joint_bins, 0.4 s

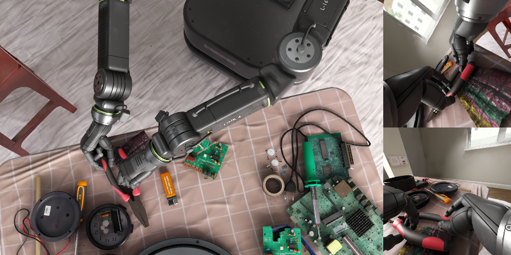R joints 86 4 -97 38 -125 30 -78, 790 7 10, 38 61 -70, 88 -48 7, 3, tips 16 28 105, 13 50 106, 5 37 55, -8 33 50, -18 33 45. L joints 89 13 -92 41 82 -35 -4, 778 81 21, 33 4 -94, -79 55 -26, 10, tips 12 -25 104, 20 -47 105, 4 -48 106, -9 -34 50, -18 -33 46. Torso joints 307. Camera 782 263 925, -20 -14 -97, -56 83 -1

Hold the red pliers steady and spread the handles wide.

128 128 128 128 128 128 128 0 129 135 125 129 121 124 128 128 127 128 129 127 128 129 126 120 142 150 135 158 120 64 0 128 128 128 128 128 128 128 129 127 128 128 127 128 127 127 128
